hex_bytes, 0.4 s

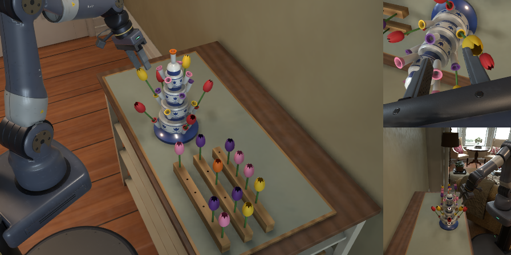R -166 779 1089, 38 92 -12, -69 36 62, 46. Base. Camera 1075, 0 70 71, 100 0 0

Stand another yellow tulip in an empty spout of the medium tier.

92C3B09387397FD7C595B800800800
